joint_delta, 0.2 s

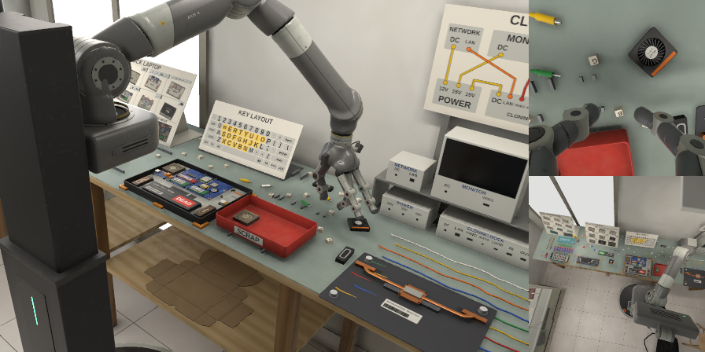R joints 14 63 -30 85 28 51 30, 568 -346 93, -1 0 -100, -24 -97 0, 41, tips 0 -33 176, 30 125 157, 0 32 178, -30 124 157. Torso joints 908. Base. Camera -566 -876 768, 74 50 -45, 59 -81 6

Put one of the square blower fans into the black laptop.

R503546459421515559623499t500500500i500500500m500501500 B500500500
